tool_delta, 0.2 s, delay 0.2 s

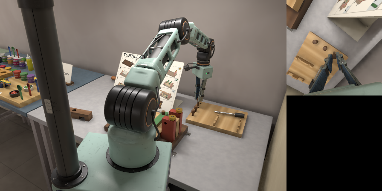R 297 563 1089, 0 100 0, -36 0 93, 16. Base. Camera 1500, 0 45 89, 100 0 0

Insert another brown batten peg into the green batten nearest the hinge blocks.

R565502459500500489484
